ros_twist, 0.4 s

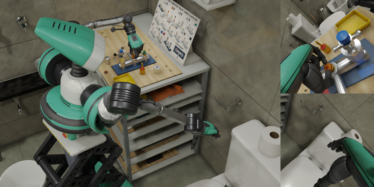R 362 -468 933, 1 0 -100, 100 0 1, 96, tips 15 -12 123, 21 106 124, 4 106 125, -13 107 122, -28 104 102. L 551 252 907, 0 0 -100, 21 98 0, 7, tips 18 -31 106, 18 -62 107, 6 -45 63, -10 -43 56, -22 -42 51. Base. Camera -407 -1041 2045, 45 59 -67, 77 -63 -4

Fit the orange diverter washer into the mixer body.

right_twist: {linear: {x: 0.000, y: 0.000, z: 0.000}, angular: {x: 0.00, y: 0.00, z: 0.00}}
right_gripper: {position: 0.096}
right_thumb: {thumb_x: 0.000, thumb_y: 0.000, thumb_z: 0.000}
right_index: {index_x: 0.000, index_y: 0.000, index_z: 0.000}
right_middle: {middle_x: 0.000, middle_y: 0.000, middle_z: 0.000}
right_ring: {ring_x: 0.000, ring_y: 0.000, ring_z: 0.000}
right_little: {little_x: 0.000, little_y: 0.000, little_z: 0.000}
left_twist: {linear: {x: 0.000, y: 0.000, z: 0.015}, angular: {x: 0.00, y: 0.00, z: 0.00}}
left_gripper: {position: 0.011}
left_thumb: {thumb_x: -0.002, thumb_y: 0.016, thumb_z: 0.004}
left_index: {index_x: -0.003, index_y: -0.014, index_z: 0.004}
left_middle: {middle_x: 0.000, middle_y: 0.000, middle_z: 0.000}
left_ring: {ring_x: 0.000, ring_y: 0.000, ring_z: 0.000}
left_little: {little_x: 0.000, little_y: 0.000, little_z: 0.000}
cmd_vel: {linear: {x: 0.000, y: 0.000}, angular: {z: 0.000}}
